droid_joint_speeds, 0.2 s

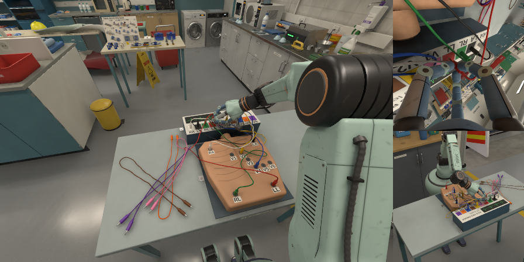R joints 20 23 95 62 60 -116, 559 -13 121, 37 63 -68, 34 59 74, 10, tips 0 -18 147, 11 1 145, -11 1 146. Torso joints 186. Base. Head -13 46. Camera 56 192 587, 68 -16 -72, -22 -97 0

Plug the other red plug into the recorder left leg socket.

[-0.01, 0.03, -0.02, 0.01, -0.01, 0.00, 1.00, 0.000, 0.000, 0.000, 0.000, 0.000, 0.000, 0.000, 0.000, 0.000, 0.000, 0.000, 0.000, 0.00, 0.00, 0.00]
